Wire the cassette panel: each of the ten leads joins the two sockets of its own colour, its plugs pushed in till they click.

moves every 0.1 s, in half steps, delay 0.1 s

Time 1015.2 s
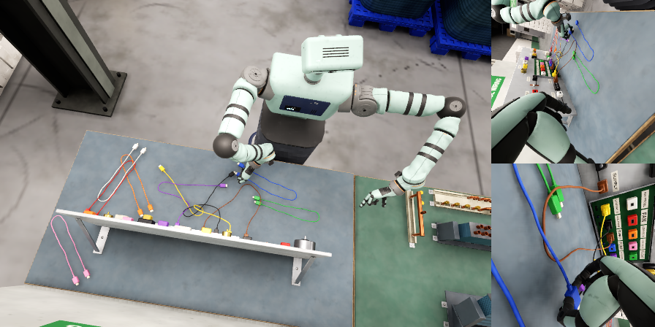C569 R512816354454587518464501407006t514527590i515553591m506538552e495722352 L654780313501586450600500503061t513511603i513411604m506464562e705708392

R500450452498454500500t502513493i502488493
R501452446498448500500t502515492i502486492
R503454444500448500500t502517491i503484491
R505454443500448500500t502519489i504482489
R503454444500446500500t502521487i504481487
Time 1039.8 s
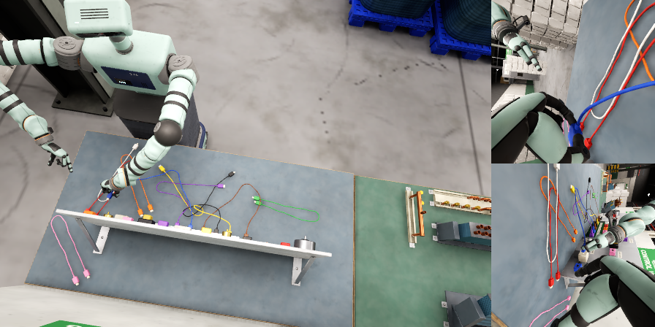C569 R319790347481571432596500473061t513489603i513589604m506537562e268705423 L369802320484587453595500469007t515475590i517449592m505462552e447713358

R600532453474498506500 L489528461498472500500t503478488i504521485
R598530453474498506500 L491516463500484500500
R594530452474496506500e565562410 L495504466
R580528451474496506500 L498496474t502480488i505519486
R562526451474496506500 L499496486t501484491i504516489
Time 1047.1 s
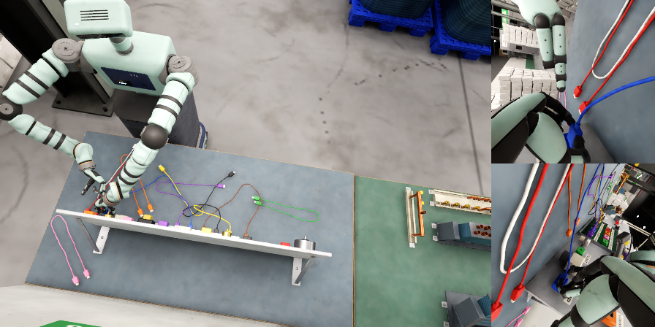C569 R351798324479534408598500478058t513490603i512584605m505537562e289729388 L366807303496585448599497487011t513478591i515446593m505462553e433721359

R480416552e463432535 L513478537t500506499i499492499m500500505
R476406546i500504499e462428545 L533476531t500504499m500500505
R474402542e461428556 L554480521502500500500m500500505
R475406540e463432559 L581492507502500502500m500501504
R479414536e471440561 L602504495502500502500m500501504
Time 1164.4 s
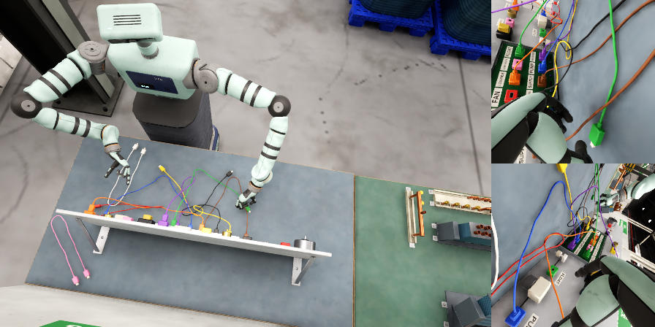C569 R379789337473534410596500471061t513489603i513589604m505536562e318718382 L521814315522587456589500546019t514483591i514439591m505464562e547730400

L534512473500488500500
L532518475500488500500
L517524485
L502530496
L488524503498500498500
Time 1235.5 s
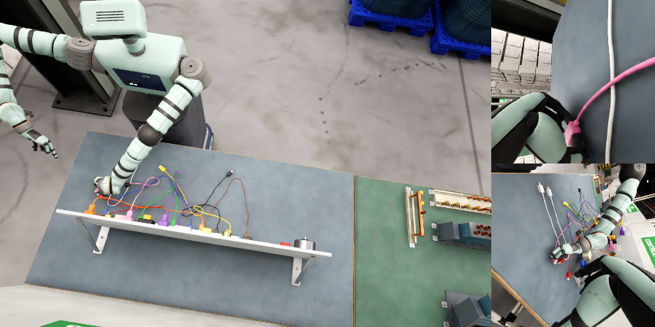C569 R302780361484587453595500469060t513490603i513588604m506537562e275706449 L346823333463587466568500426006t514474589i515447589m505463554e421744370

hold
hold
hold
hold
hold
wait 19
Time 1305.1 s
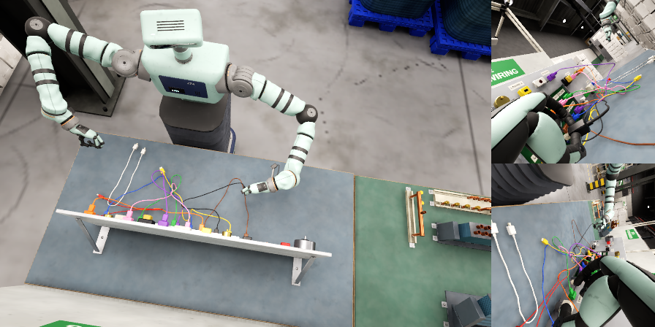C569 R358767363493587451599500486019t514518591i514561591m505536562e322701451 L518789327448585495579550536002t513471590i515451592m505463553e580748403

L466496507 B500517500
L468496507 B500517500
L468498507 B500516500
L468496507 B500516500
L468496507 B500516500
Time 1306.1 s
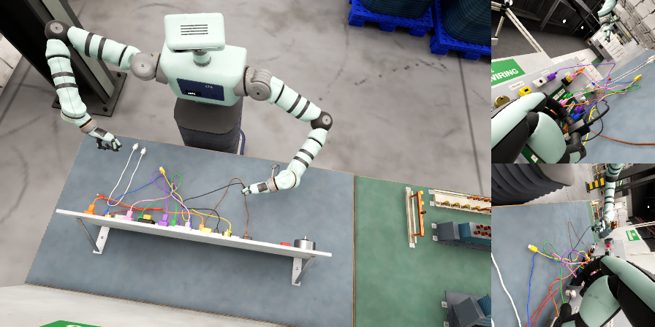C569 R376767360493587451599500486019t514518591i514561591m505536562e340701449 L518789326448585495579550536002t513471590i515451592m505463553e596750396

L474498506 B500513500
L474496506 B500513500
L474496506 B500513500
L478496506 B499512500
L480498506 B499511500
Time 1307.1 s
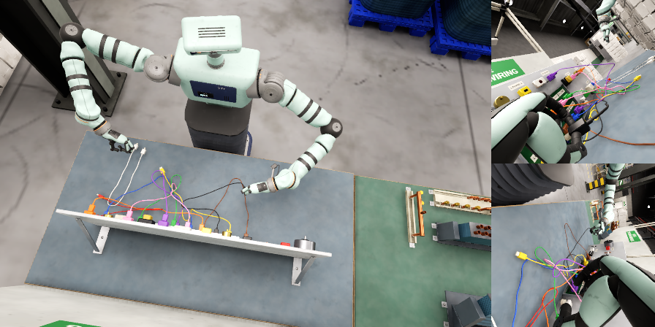C569 R389767359493587451599500486019t514518591i514561591m505536562e353701447 L518789327448585495579550536002t514471591i515451592m505463553e606751389

L486496505 B500507500
L488496505 B500507500
L488496503 B500506500
L490496503 B500505500
L492498505 B500504500
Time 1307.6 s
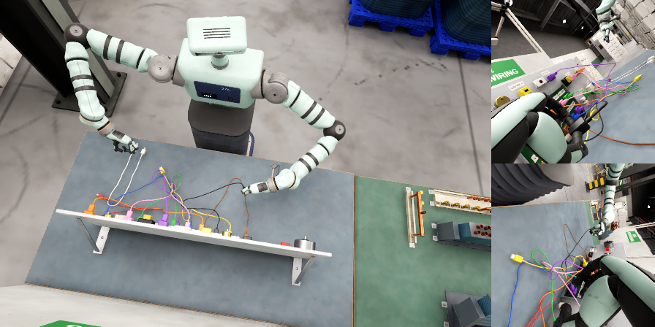C569 R393767358493587451599500486019t514518591i514561591m505536562e357701447 L518789326448585495579550536002t515471591i515451592m505463553e609751387

L492498505 B500504500
L494496503
L496496502 B500502500
hold
hold
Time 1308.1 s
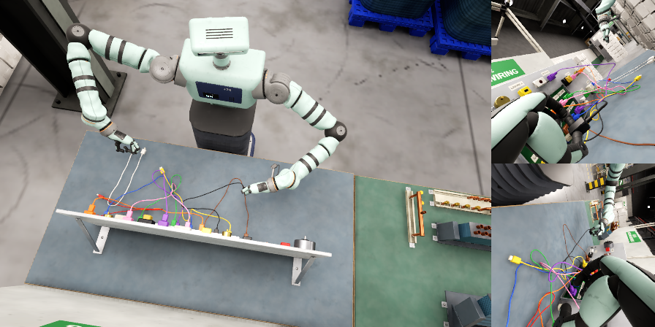C569 R394767358493587451599500486019t514518591i514561591m505536562e359701446 L518789327448585495579550536002t515471591i515451592m505463553e610751385

hold
hold
L498496502
L490492501
L482488502e494484480
L474484500e492472473
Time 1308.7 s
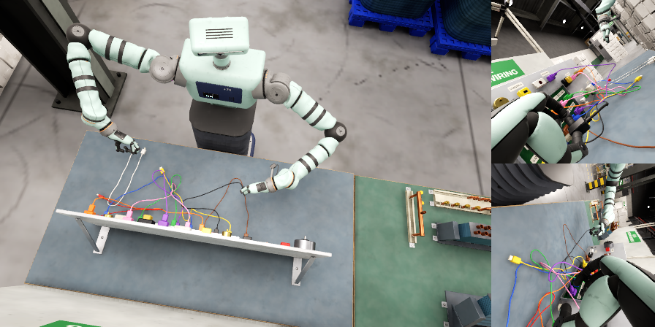C569 R394767358493587451599500486019t514518591i514561591m505536562e359701446 L516788327448585495579550536002t515471591i515451592m505463553e610751385

L468480499e487466467
L464478499e485458461
L464478499500498500500e482452459
L464478497500496500500e478446458
L460476497500496500500e472442456
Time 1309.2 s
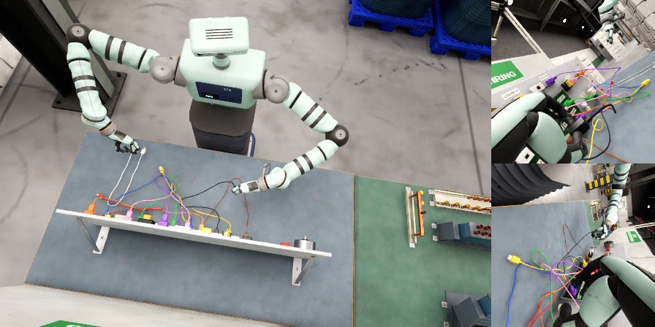C569 R394767358493587451599500486019t514518591i514561591m505536562e359701446 L506784325448585494578550537002t515471591i515451592m505463553e607740375

L456478498500494500500e462442453
L454478498500492500500e462446457
L452482498500492500500e458462459
L450486498500490500500e461484465
L448492498500488500500e463510469
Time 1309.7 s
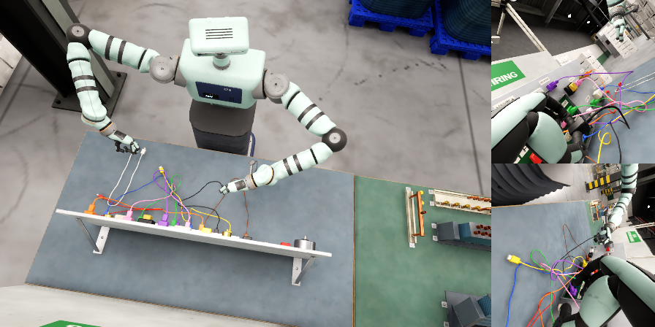C569 R394767358493587451599500486019t514518591i514561591m505536562e359701446 L493779324448585491575550542002t515471591i515451592m505463553e597726363

L442500505500488500500e466538473
L433512514500490500500e462576477
L428524528e459612487
L429534542500502500500e456630502
L436538554500508502500e457626516
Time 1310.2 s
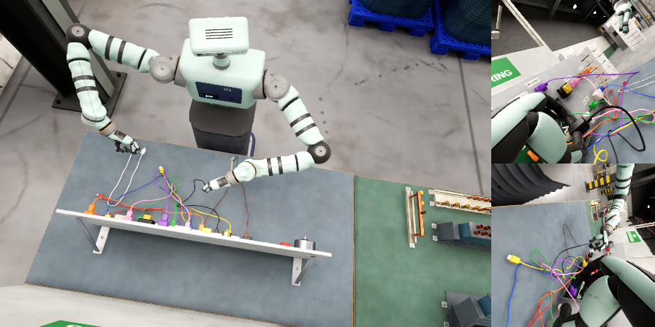C569 R394768358493587451599500486019t514518591i514561591m505536562e359701446 L475783327450586487573549548002t515471591i515451592m505463553e587740356

L447540563500514502500e460608524
L459534562500518502500e468582523
L472524549500516502500e477550518
L487512531500510500500e487524509
L497504516
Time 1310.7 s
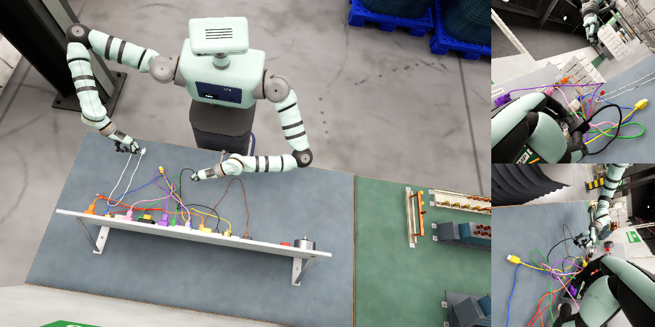C569 R394767358493587451599500486019t514518591i514561591m505536562e359701446 L462792342448585494578550538002t515471591i515451592m505463553e577766361

L501500506
hold
hold
Lt502480486
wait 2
L504496502
hold
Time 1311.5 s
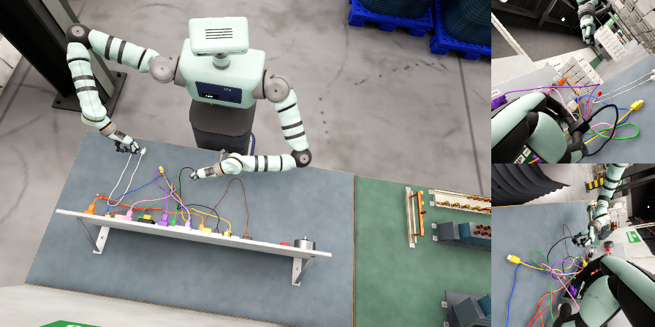C569 R394767358493587451599500486019t514518591i514561591m505536562e359701446 L462793343449586495578549537002t515471591i515451592m505463553e576767362

hold
hold
B500504500
B500514500
B500525500
B500536500
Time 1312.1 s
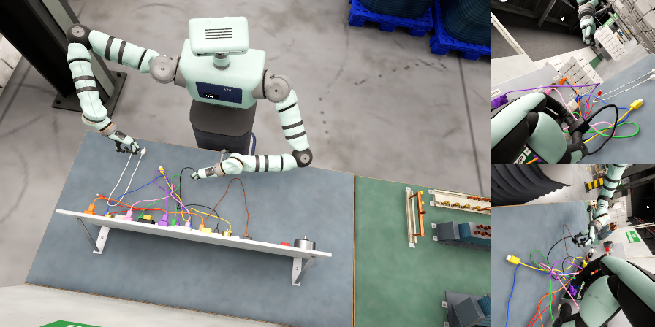C569 R395768358494587451599500486019t514518591i514561591m505536562e362701446 L464793343449586495579549537002t515471591i515451592m505463553e579767362

B499547501
B499555501
B500559501
B500562500
B499563500
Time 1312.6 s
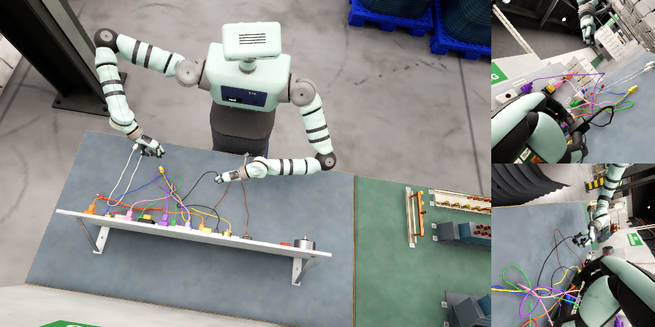C569 R423767354493587451599500487019t514518591i514561591m505536562e388701442 L492793339448585495578550538002t515471591i515451592m505463553e606767358

B499561501
B500557501
B500550500
B500542500
L496498502 B500532501
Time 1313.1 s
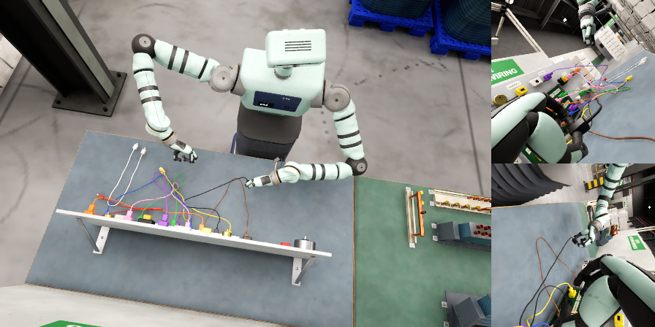C569 R456767350493587451599501487019t514518591i514561591m505536562e420701438 L524793335448585495578550538002t515471591i515451592m505463553e638767354

B499521501
hold
hold
hold
hold
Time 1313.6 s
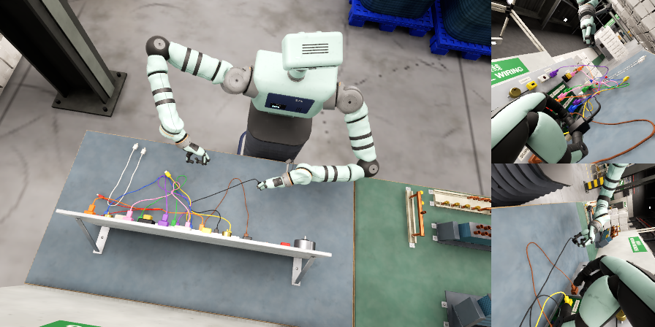C569 R465767349493587451599500487019t514518591i514561591m505536562e430701437 L534793334448585495578550538002t515471591i515451592m505463553e647767353

hold
hold
hold
hold
hold
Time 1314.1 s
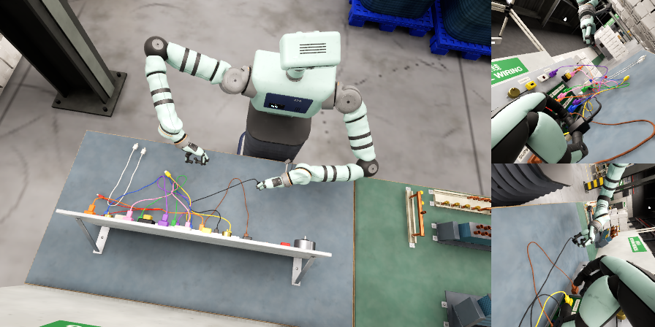C569 R465767348493587451599500487019t514518591i514561591m505536562e430701437 L534793334448586495578549538002t515471591i515451592m505463553e648767353

hold
hold
hold
hold
Lt501480486i505520483
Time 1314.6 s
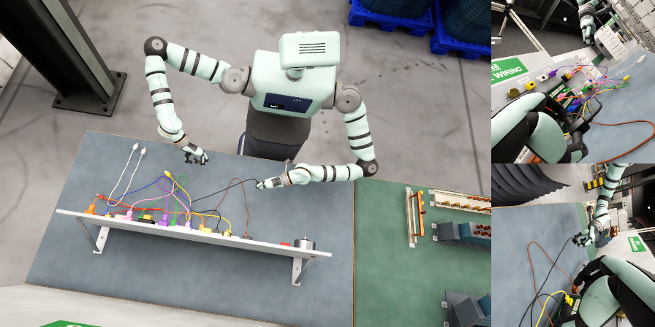C569 R465767349493587451599500487019t514518591i514561591m505536562e430701437 L533793334449586495578549538002t515471591i515451592m505463553e647767353

hold
R506498501500500498500 L500496502500502502500
R518500500499498494500 L498494502498506504500
R538504499497496488500 L494492501495512508500
R564510495496494478500 L486490499493522517500
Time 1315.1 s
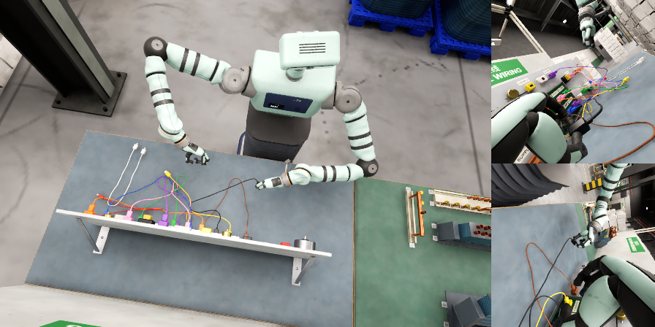C569 R466768348496587451599498488019t514518591i514561591m505536562e429702436 L533793334447585495578551536002t514471591i515451592m505463553e647766353

R574514492498492476500 L484488499492526521500
R554510495498494482500 L490490499495516514500
R532504499499496490500 L496494500499508506500
R522502500499496494500 L500494502498506504500
R520502500499498494500e495516486 L500492502498506504500
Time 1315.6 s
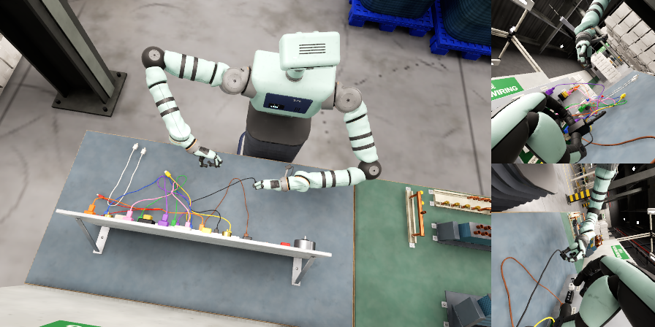C569 R481771347512586450598482493019t514518591i514561591m505536562e427706429 L529791333437578500576562521002t513471590i515451592m505463553e646759348

R520500500499498492500e492528497 L498496502500506504500
R520500500497498492500e492530499 L498496500500504504500
R518500500497498492500e494528495 L498494502498504504500
R520500500499498494500 L498494502498506504500
R520502500499498494500 L498496502498506504500
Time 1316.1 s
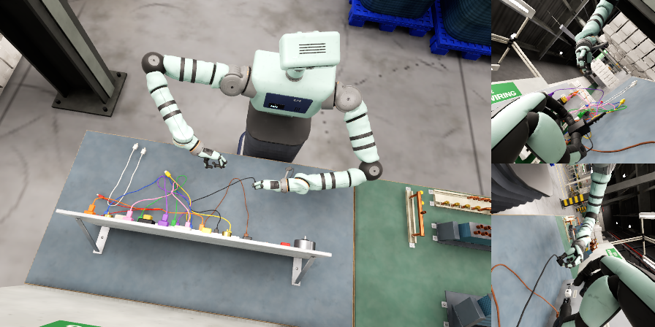C569 R487772346520584450597475495019t514518591i514561591m505536562e426713427 L528790333434575503574565516002t513471590i515451592m505463553e644754345

R520502500499498494500 L498496502500504504500
R520500500499498494500 L498494500500504504500
R530502499499496490500e495542486 L498494500499506506500
R564512495498492478500e492596475 L496494502499508508500e494494495
R595522490499490466500e499644460 L496494500499510506500e483480487
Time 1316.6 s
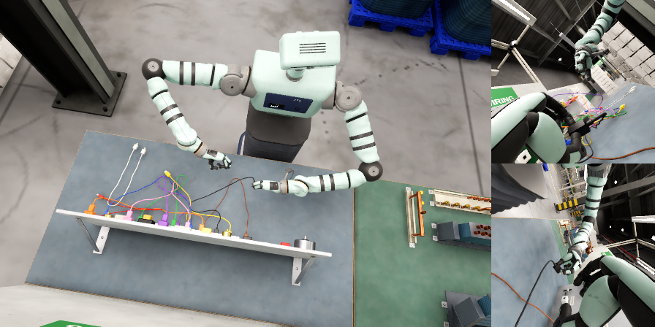C569 R493773346526582450595468498019t514518591i514561591m505536562e425719425 L527789333431572506572568512002t513471590i515451592m505463553e642752343

R603526485501488462500e516664456 L498496500500506504500
R595528484501488462500e537666463
R579526483501490464500e550646474 L502496502
R559524485501490470500e557620483
R537518489500492478500e547584490
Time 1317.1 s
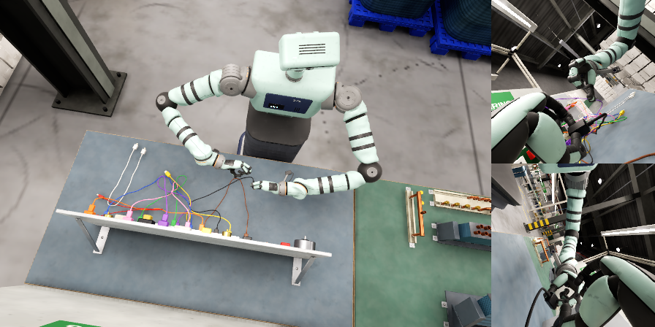C569 R518781341558568455578438506019t514518591i514561591m505536562e431760415 L526789333429570509570571509002t513471590i515451592m505463553e641750342

R517512492501496486500e532550495
R506504497
hold
hold
hold
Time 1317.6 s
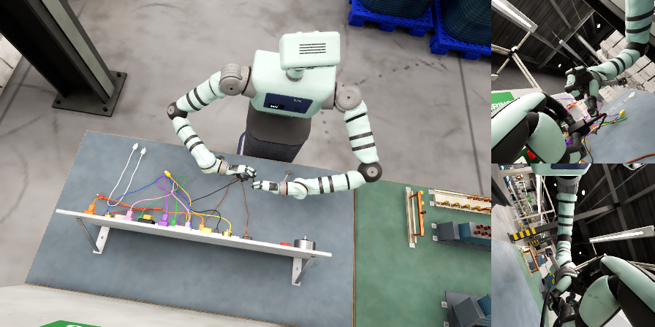C569 R523784340567561458570429509019t514518591i514561591m505536562e438772414 L526789333429570509570571509002t513471590i515451592m505463553e641750342

hold
R504498500
hold
hold
R504498502t500501500
R506502497496496498500t500502500i500498500
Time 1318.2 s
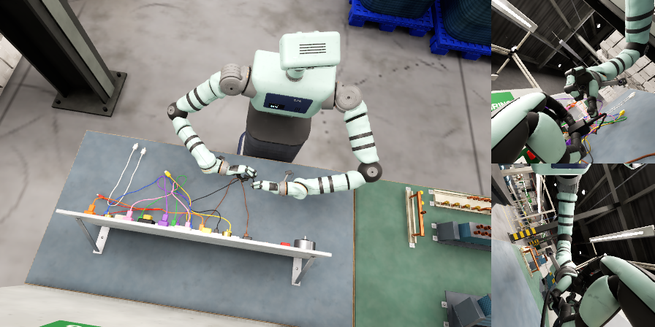C569 R524784339567561458570429509019t514518591i514561591m505536562e438772414 L526789333429570509570571509002t513471590i515451592m505463553e640750342

R509508493492492497500t500507498i500494498m500500498 Lt504480487i505520484
R515512491490488497500t500502500i500498500m500500499e531534481
R517516489490486497500t501507498i501494498m500500498e540540478
R515516489490488497500t500501501i500497502m500500501
R511510491492490497500t500501501i500496501
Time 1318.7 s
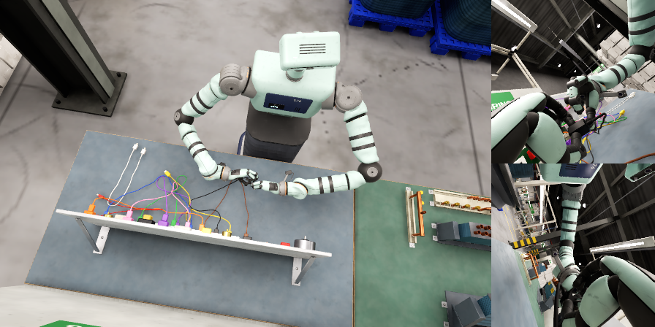C569 R527788337573556460566428521010t514524589i515556590m505536561e445779411 L526789333429570509570571509002t513471590i515451592m505463553e641750342

R508504495t499495501i500497501
Rt500496500i501495500
Rt500499500i500499500
Rt501509497i501493496m500500499
Rt502518493i503486491m500500497
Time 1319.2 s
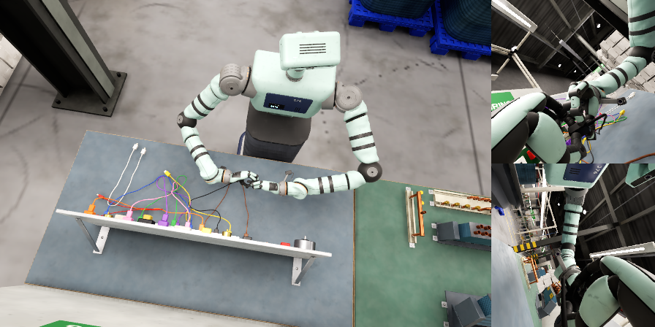C569 R528789335575554461565428525009t514523590i515552591m505536562e448782409 L526789333429570509570571509002t513471591i515451592m505463553e640750342

Rt503522489i504482487
Ri504482488m500500497
Rt502521488i504481487m500500497
Rt502521488 Lt504484491i504516489
Ri504480487m500500497 Lt501494497i501506497
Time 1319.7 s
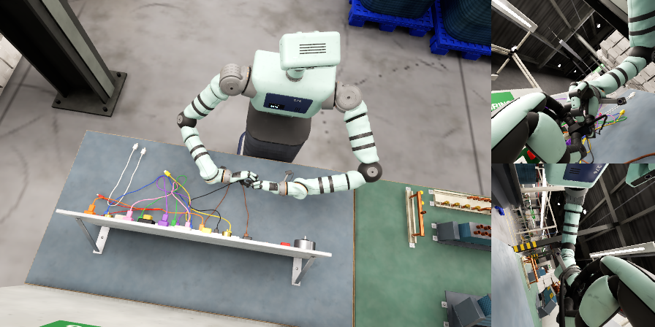C569 R528789335575554461565428525006t515525591i515552591m505536558e448782409 L526789333429570509570571509002t513471591i515451592m505463553e641750342

Lt500501500i500499500
Lt500501500
Ri504480486m500500498 Lt500502500i500497500
Lt500502500i500497500
Lt500506500i499494500m500500502
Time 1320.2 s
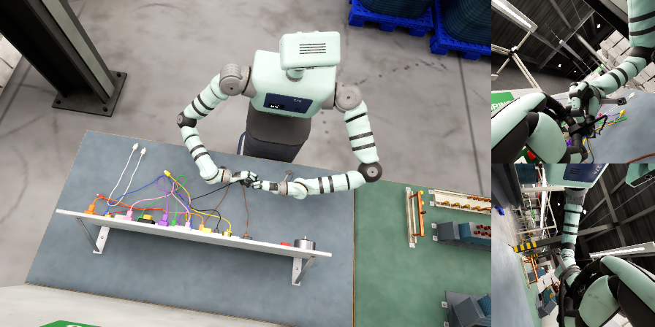C569 R528789335575554461565428525006t515526591i515552592m505537554e448782409 L526789333429570509570571509005t513473591i515449592m505463553e641750342

Rt502520487m500501499 Lt500509501i499492500m500501505
Lt500506500m500500505
Lm500500505
Lt501500499m500500505
hold
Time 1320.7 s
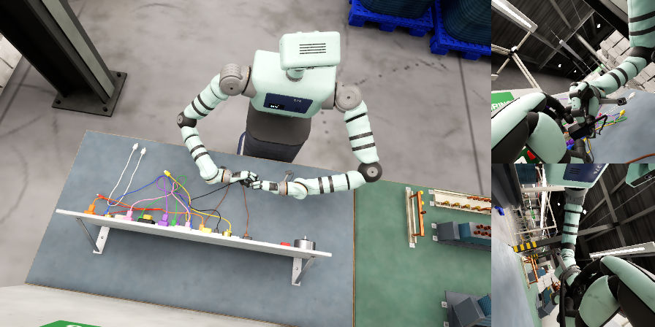C569 R528789335575554461565428525006t515526591i515551592m505537553e448782409 L526789333429570509570571509016t513481591i514441592m505463559e640750342

L502496502m500500503
L506492499
L512488499
L520480496496500498500
L530474493494500495500
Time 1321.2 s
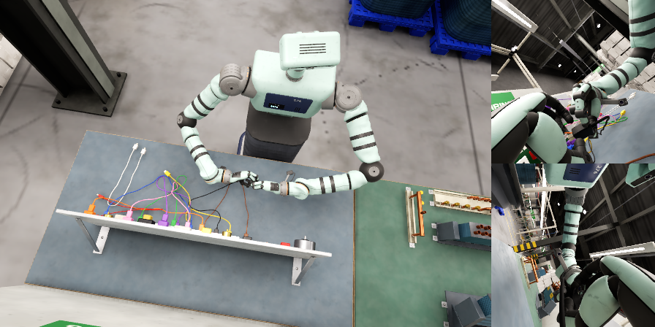C569 R528789335575554461565428525006t515526591i515551592m505537553e448782409 L528787332429570508570571509016t514481590i514441592m505463562e642749342

L538474495487500489500
L542476498478498482500
L544482502470498472500
L545484506465498465500
L545484508463498461500
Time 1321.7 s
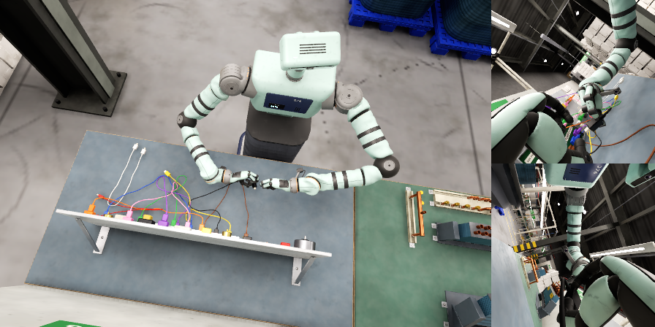C569 R528789335575554461565428525006t515526591i515551592m505537553e448782409 L539782331443582492582557497016t514481590i514441592m505463562e650736343

L545488508465498461500
L545488506467498461500
L545488506466498459500e498430504
L543490506469498461500e488440503
L537492507475496464500e486446501
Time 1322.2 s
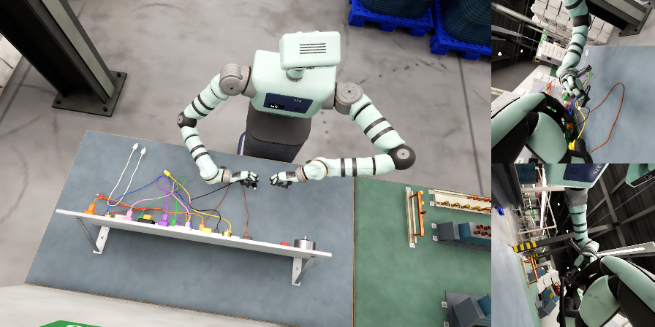C569 R528789335575554461565428525006t515526591i515551592m505537553e448782409 L554780331480589459598516486016t514481590i514441592m505463562e652714345

L526492504482498473500
L516492503489500483500
L508498503495498490500
hold
hold
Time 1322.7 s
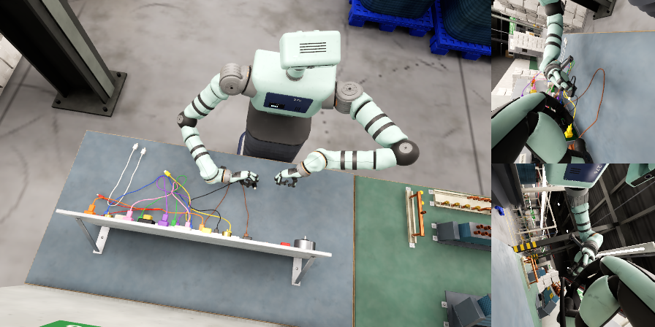C569 R528789335575554461565428525006t515526591i515551592m505537553e448781409 L559779331493587450599500487016t514481590i514441592m505463562e650708345

hold
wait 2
L498498504
L496498504
hold
hold
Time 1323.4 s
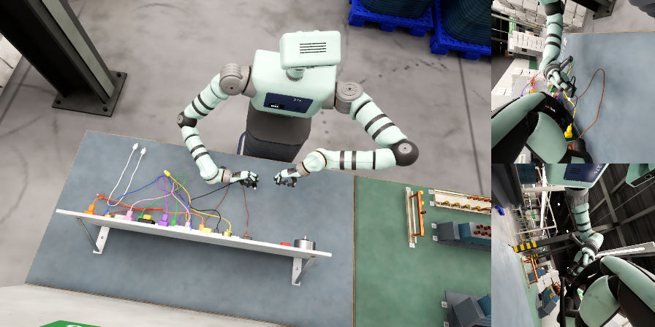C569 R528789335575554461565428525006t515526591i515551592m505537553e448781409 L558779332493587451599500487016t514481590i514441592m505463562e650708344

hold
R500490502 Lt499506500i499495499
R500480502498500502500e502504496 Lt498511501i498489500
R501468494499502506500e501502492 Lt499515507i499484507
R501462484499506510500 Lt499515511i499483513
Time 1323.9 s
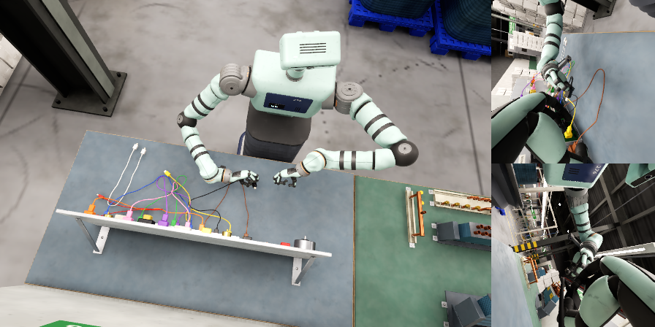C569 R528787335574555461566429525006t515526591i515551592m505537553e448782409 L558779332494587451599500487027t513488591i513433592m505463562e650708344

R497462466498512520500 Lt500516512i500486512
R496468450499516532500 L500496500t502514506i501490505
R495472436499520540500 L495492490494500501500t500510502i501493500
R494476426500524544500 L488486477488500503500
R494478424502526546500 L474476456478498504500
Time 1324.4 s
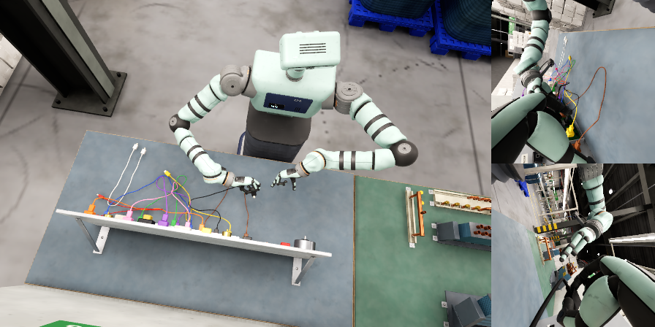C569 R526779321550572452586450515006t515526591i515551592m505537553e443769397 L557778330493585448599500487058t513509604i513414605m505463562e649708344

R494478424504526548500 L462468437468496505500
R494478424506526548500 L455464424462494505500
R494480424508526543500 L453462418458494506500
R494482428507522536500 L453472424454494506500e458530479
R495488438504514526500 L456488431454494506500e456546480
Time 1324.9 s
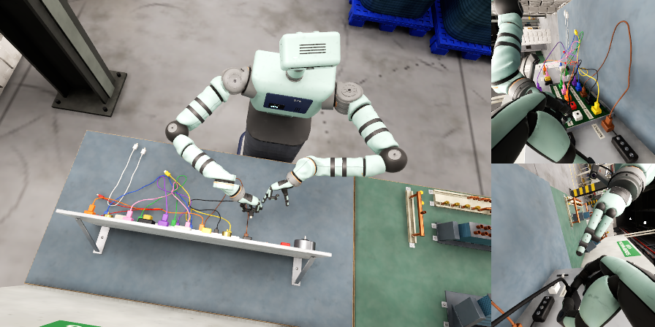C569 R523775299505586449599490492006t515526591i515551592m505537553e446745375 L546769309493564424600500491060t513510603i513411604m505463562e641712340

R494494450503508516500 L463502445458496504500e462562483
R495498460 L471512460464496503500e467564487
R498498474 L480512476472496502500
R499498486 L487506487482498502500
L494500497490500501500
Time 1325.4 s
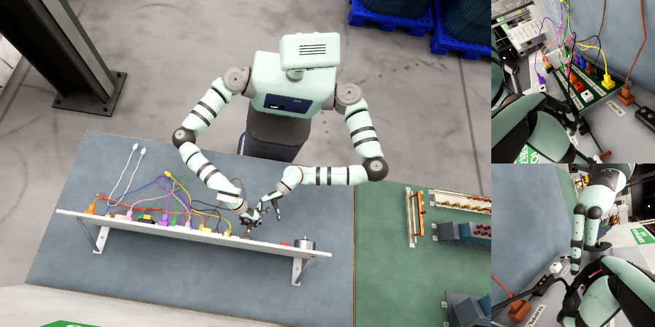C569 R521774287494587451599499487006t515526591i515551592m505537553e455741366 L537770296496537407600500495060t513510603i513411604m505463562e632725336

L500500502
hold
hold
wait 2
L502496500
R502496502
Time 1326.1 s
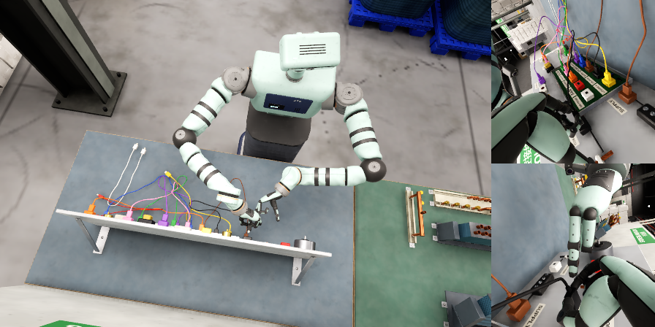C569 R521774287494587451599499487006t515526591i515551592m505537553e455741366 L537771295495534406600500495060t513510603i513411604m505463562e631727336

L502496500
hold
hold
hold
R498496496502502498500
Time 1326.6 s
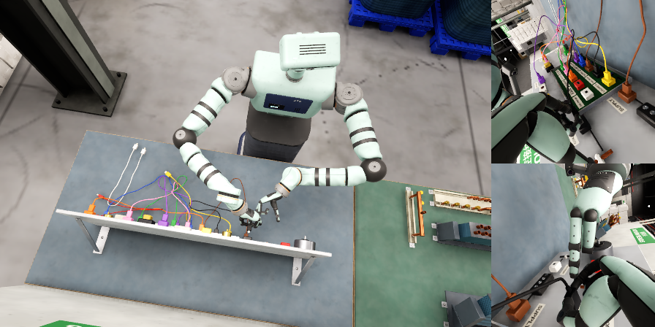C569 R522774287494587451599499487006t515526591i515551592m505537553e456741366 L537771295495534406600500495060t513510603i513411604m505463562e631727336

R495496490503502494500
R497498488504500496500
R497498488504500498500
R499496490
R499496492
